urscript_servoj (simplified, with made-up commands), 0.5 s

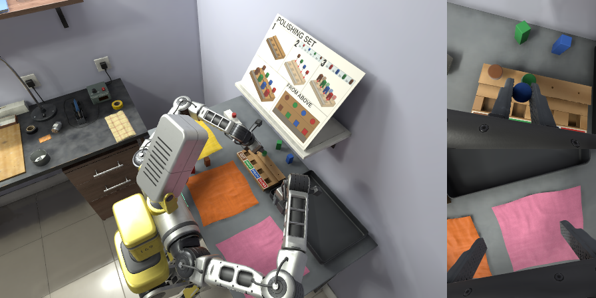R joints 132 48 -109 101 -61 98 -130, 408 -225 968, 0 0 -100, 0 -100 0, 110. L joints 102 38 -93 105 -113 78 -110, 543 136 880, 58 0 -82, 1 -100 0, 24. Torso joints 236. Base. Camera 11 -500 1881, 30 55 -78, 88 -48 -1
right: servoj([2.3056, 0.8399, -1.9080, 1.7616, -1.0627, 1.7074, -2.2662])
right: rq_move(0)
left: servoj([1.7743, 0.6715, -1.6227, 1.8338, -1.9680, 1.3680, -1.9231])
left: rq_move(200)
set_torso([0.236])
set_base([0.000, 0.000, 0.0000])

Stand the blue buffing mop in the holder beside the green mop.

left: servoj([1.7547, 0.4516, -1.6208, 1.6705, -1.9857, 1.3810, -1.8665])
left: rq_move(207)
